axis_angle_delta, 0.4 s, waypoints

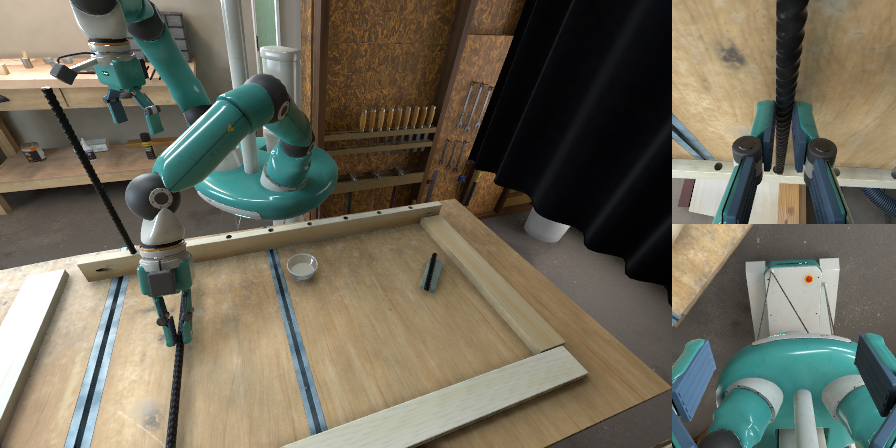R 438 38 254, 0 0 -100, 0 -100 0, 96. L 676 336 37, 34 28 -90, -68 74 -3, 12. Camera 830 672 514, -72 -30 -62, -43 90 6

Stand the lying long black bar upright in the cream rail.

right position: -0.1 0.0 0.0; rotation: 0.10 -0.99 0.00 0.1
left position: -4.6 -2.5 8.4; rotation: -0.92 0.05 0.39 28.4; gripper: 0.0
